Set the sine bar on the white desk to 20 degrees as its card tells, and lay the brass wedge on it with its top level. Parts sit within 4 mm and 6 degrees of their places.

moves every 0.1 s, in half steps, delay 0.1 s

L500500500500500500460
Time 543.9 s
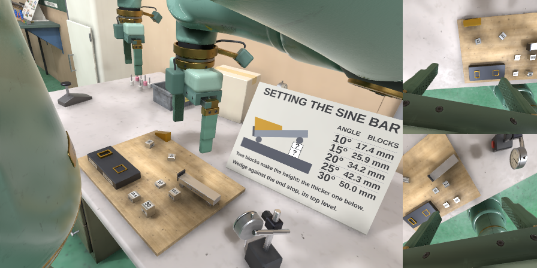C530 R499565351501600501546500411110e530505286 L452562438500600500545500411110e381492429

R503500492 L501504498500496500460
R511498481 L503514495500490500460
R525498462 L508532491500482500474
R540500440 L513552487500472500500
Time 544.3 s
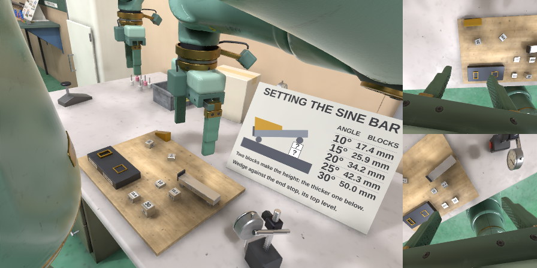C530 R501565349501600501546500411110e531505284 L452564438500600500550500413051e382494429

R550500421 L517572485500466500500
R559500407e532500398 L520590484502466501500
R560500406e525502394 L517602485502466501500
R553500413e517498403 L517604485503468499500
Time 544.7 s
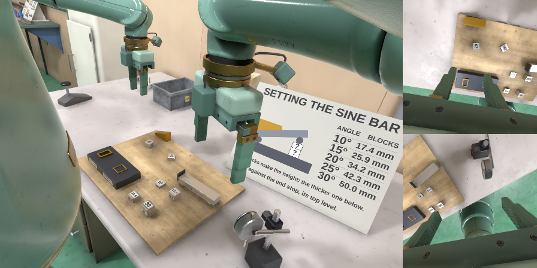C530 R512565331501600501546501411110e537505266 L457582435499600499570500429048e386508427

R544500426e509496417 L513606487501472498500
R537500441e504496433 L509606489501476498500
R526500457e501498452 L506594494503482499500
R519500472 L502582497503488499500
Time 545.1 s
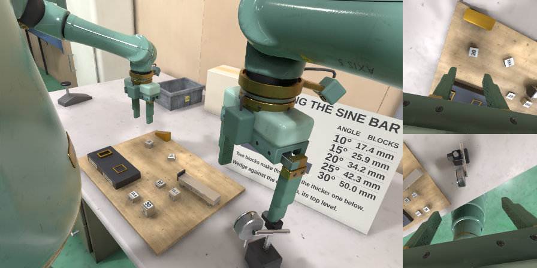C530 R521565316501600501546501411110e540505247 L460605432500600499583500444048e391524421

R510500485 L501560498
L500540500
L499522502
hold
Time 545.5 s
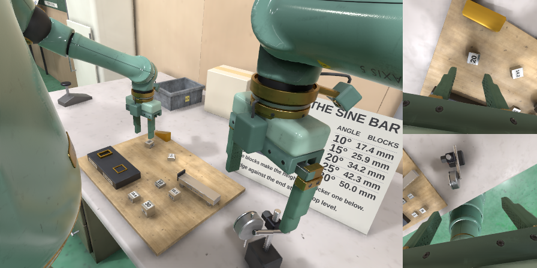C530 R523565313501600501546500411110e539504242 L460617432500600500585500448048e395532417

hold
hold
hold
L506506506500498500500
L510514514
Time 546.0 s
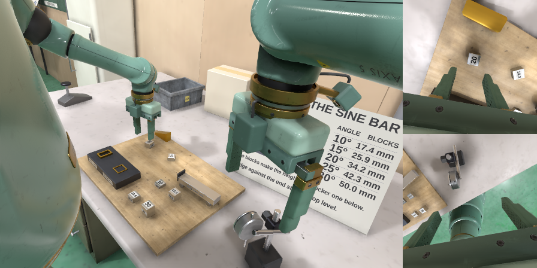C530 R523565313501600501546500411110e539504243 L460617432500600500585500448048e395533416

L515526517497498501500
L515536517
L509536508
L502530504
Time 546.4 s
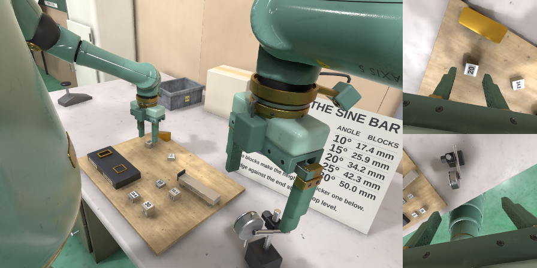C530 R523565313501600501546500411110e539504243 L463623435500600498586500449048e401536414

L499520502
L500512500501500498460
L500508500501500498460
L500504500500500500470
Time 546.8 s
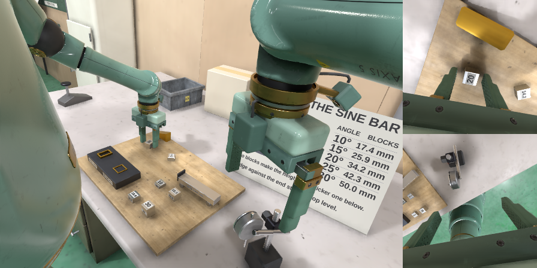C530 R523565313501600501546500411110e539504243 L463628436500600499586499449031e404539412

hold
hold
L499488497500502500500
L497474493500506500500
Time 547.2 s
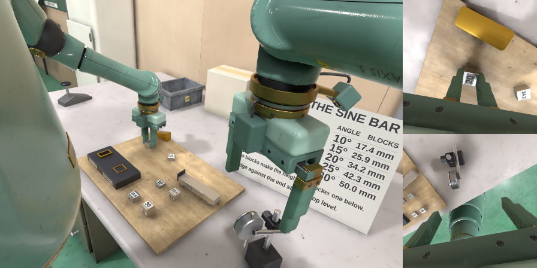C530 R523565313501600501546500411110e539504243 L464628436500600498586499449023e404539412

L494464484499524502500
L488462471499544504500
L486466460499556504500
L484472451499564504500
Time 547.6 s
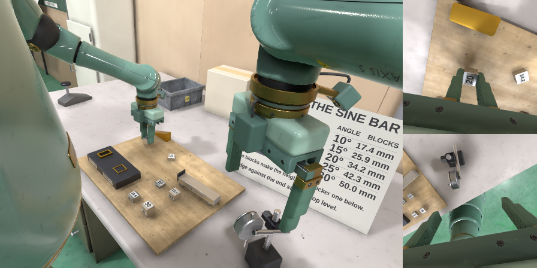C530 R523565313501600501546500411110e539504243 L462622432499600499575501434023e400535415

L482480445499566504500
L481482439501568506500
L481486439501566506500
L479492438501566506500
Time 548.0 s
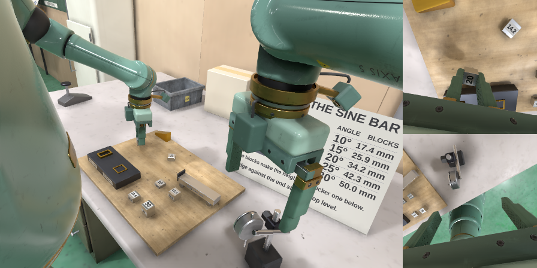C530 R523565313501600500546500411110e539504243 L458616421496600502534503406023e394532417

L479494438502566504500
L481496439502566504500
L483500443502564504500
L483504446503564502500
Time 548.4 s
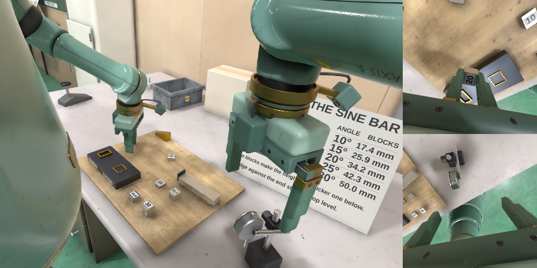C530 R523565313501600500546500411110e539504243 L454615407495600507484506401023e391531417

L487506455502558501500
L489506462502552501500
L491508470502544501500
L494512477502532501500
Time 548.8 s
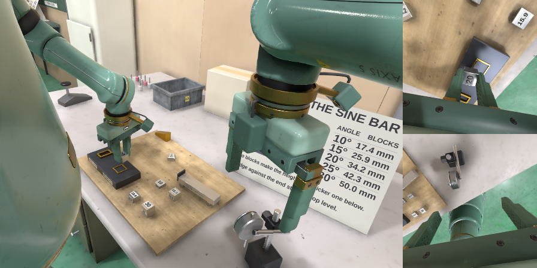C530 R523565313501600501546500411110e539504243 L451616397498599511443507418023e390532415

L497514486500520500500
L497514493500510500500
L498508499
hold
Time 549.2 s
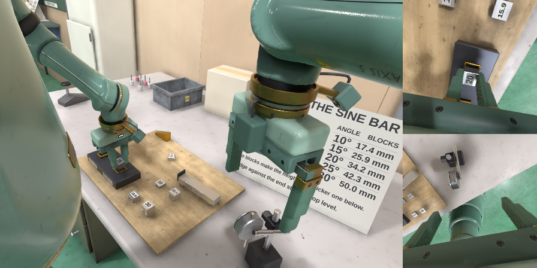C530 R523565313501600501546500411110e539504243 L450619394499599512429508430023e390533414

hold
L500502500501500498500
L500504500502500497500
L500504500
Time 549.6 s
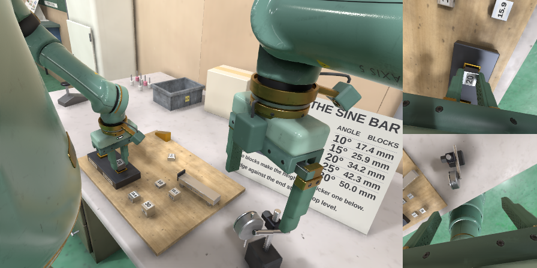C530 R523565313501600501546500411110e539504243 L450620394500599512429509430023e390534414

L500504500
L499502497
L500502493
L501504496491500499500
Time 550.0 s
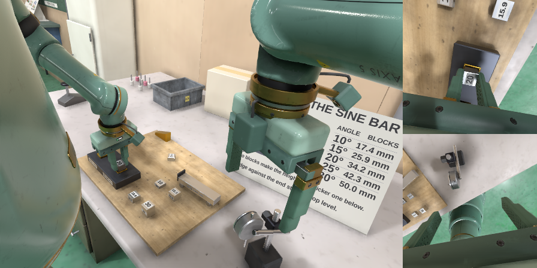C530 R523565313501600501546500411110e539504243 L450621394501599513430509430023e390534414

L500506500484500499500
L500504500484498499500
L499504502488498499500
L501502503494500501500
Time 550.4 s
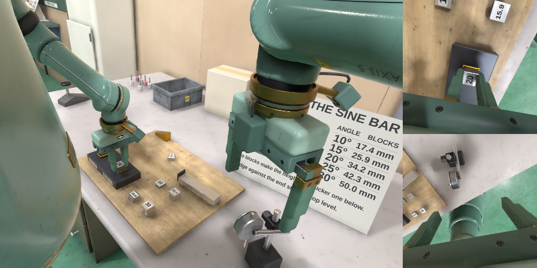C530 R523565313501600501546500411110e539504243 L450622394501600502430502429023e389532415

hold
hold
L499502502501500498525
hold
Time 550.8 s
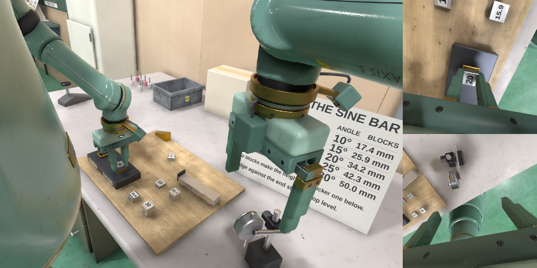C530 R523565313501600501546500411110e539504243 L450622394500600500430500429026e390532415

hold
hold
L501496498
L501484498
L503470502500502500500
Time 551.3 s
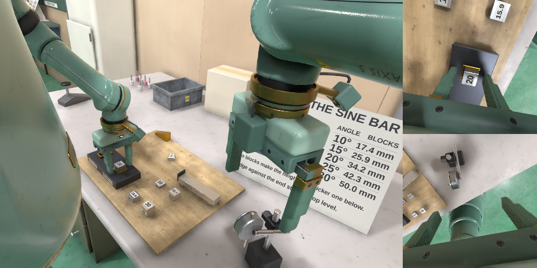C530 R523565313501600501546500411110e539504243 L450622394501600501430501429048e389532415

L516464516500512500500
L533464529499524502500
L553476547499536502500
L567490562500544500500
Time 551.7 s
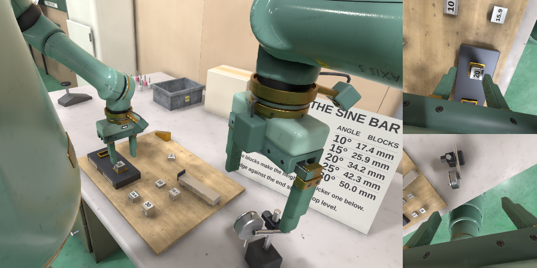C530 R523565313501600501546500411110e539504243 L454615397501600501423501436048e391529418

L576500567500544500500
L577504568500544500500
L576508567500544500500
L569510563501542498500
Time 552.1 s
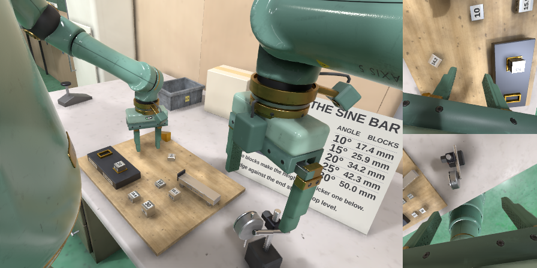C530 R523565313501600501546500411110e539504243 L470614411500600500406500465048e403530419

L555510551501536498500
L543512540503532499500
L530512527503524499500
L516510516501514498500
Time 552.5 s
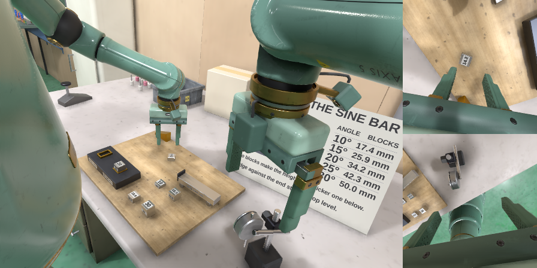C530 R523565313501600501546500411110e539504243 L482617422500600500400500493048e416533417

L506506506
L502502501
hold
hold
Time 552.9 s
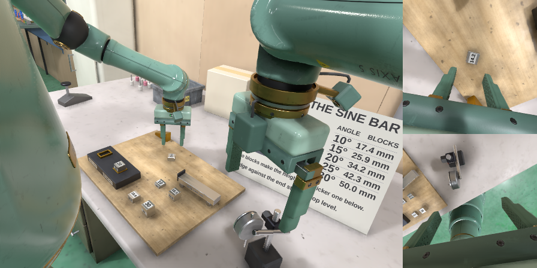C530 R523565313501600501546500411110e539504243 L485618424500600500400500499048e418534416

L499506490
L499514480
L499526476502502501500
L499534476
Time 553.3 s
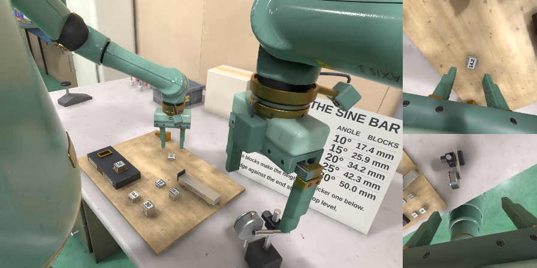C530 R523565313501600501546500411110e539504243 L485621422501600500400501499048e418535415

L499534483
L499530494
L498522499
L497512501500500500460
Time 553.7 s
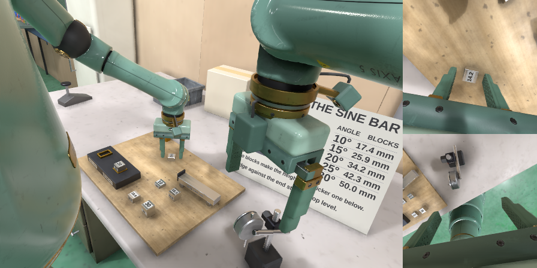C530 R523565313501600501546500411110e539504243 L485628419500600501400500500048e421538412

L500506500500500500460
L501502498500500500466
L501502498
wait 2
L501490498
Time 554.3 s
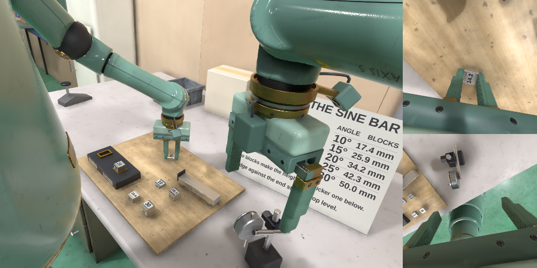C530 R523565313501600501546500411110e539504243 L485629419500600501400500500023e422539411

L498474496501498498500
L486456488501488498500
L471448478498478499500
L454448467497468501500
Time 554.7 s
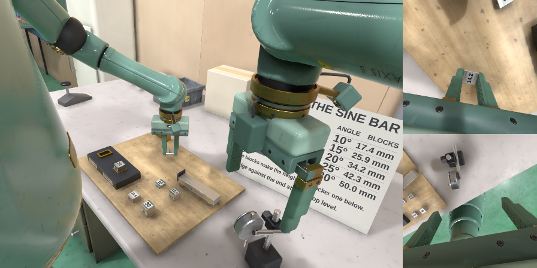C530 R523565313501600501546500411110e539504243 L483622417501600502400501494024e418537414

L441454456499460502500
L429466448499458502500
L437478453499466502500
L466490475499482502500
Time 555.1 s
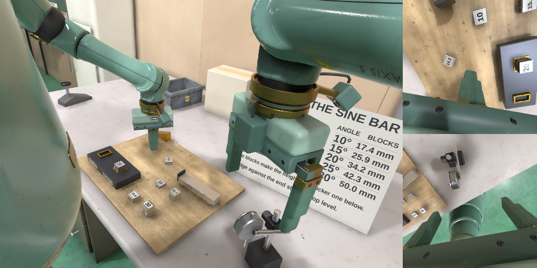C530 R523565313501600501546500411110e539504243 L470614408501600502406501466000e404532418

hold
hold
L508496506500506500540
L519494515500512500540
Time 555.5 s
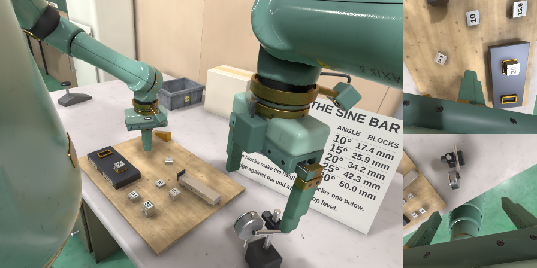C530 R523565313501600501546500411110e539504243 L468613406500600501407500462000e401530419

L537500532500520500539
L549510545500526500500
L552516544497526501500
L547518538498524499500
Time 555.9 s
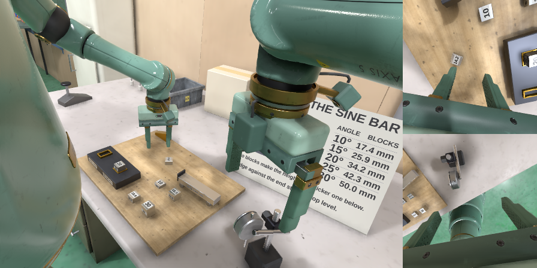C530 R523565313501600501546500411110e539504243 L476614414500600501403500478048e407532419

L531516525501518498500
L516514516503510499500
L506510506
L502504501500502500500
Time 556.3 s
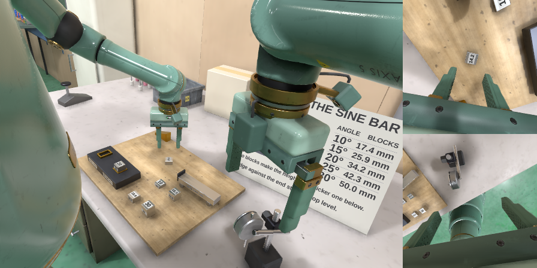C530 R523565313501600501546500411110e539504243 L482618419500600500401500489048e415534416

hold
hold
L501506491
L502514482
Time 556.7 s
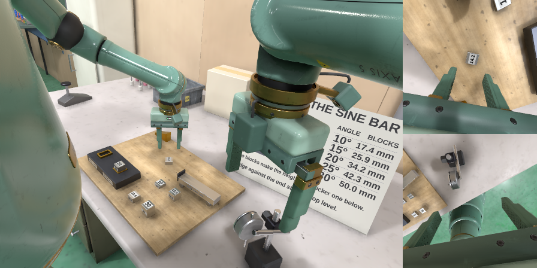C530 R523565313501600501546500411110e539504243 L483618418500600500401500490048e416534416

L501528477501498498500
L500538478
L500536486
L499530494
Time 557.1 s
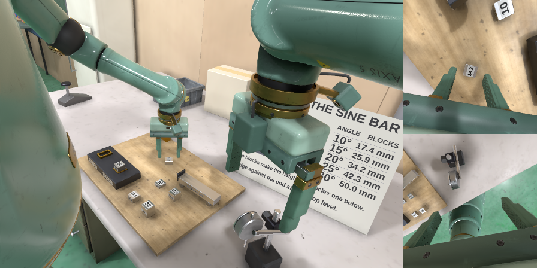C530 R523565313501600501546500411110e539504243 L483625414500600500401500489048e417537413

L500520500
L500512500500502500460
L500506500500500500460
L500504500500500500463
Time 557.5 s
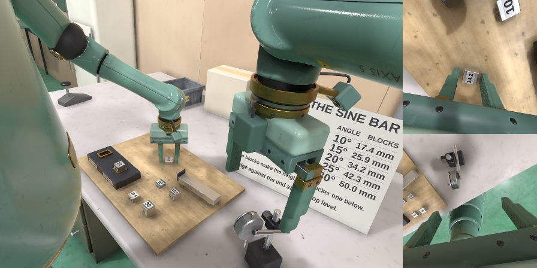C530 R523565313501600501546500411110e539504243 L483629414500600500401500489024e419539411

hold
hold
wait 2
L498488499
L495472497501496498500
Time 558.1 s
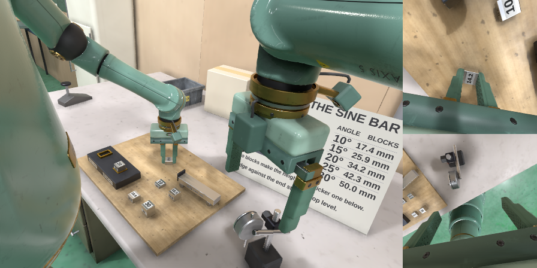C530 R523565313501600501546500411110e539504243 L483629414500600500401500489023e419539411

L482452488500486500500
L462442477498476499500
L442446464498466499500
L427456454499460502500
